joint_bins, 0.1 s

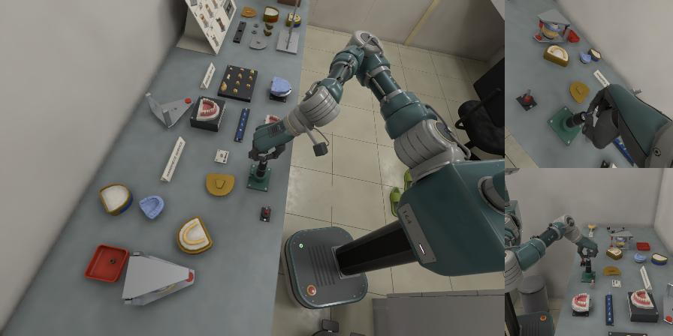R joints 106 86 -98 138 66 -71 56, 423 -249 115, 2 1 -100, 100 1 2, 0, tips 17 38 104, 19 55 106, 7 43 67, -9 40 59, -21 39 54. Torso joints 628. Base. Camera 565 93 693, -16 -47 -87, -98 14 10

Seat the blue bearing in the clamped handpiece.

127 128 128 128 127 129 128 1 128 129 127 128 127 127 128 128 127 128 129 127 128 128 127 128 128 128 128
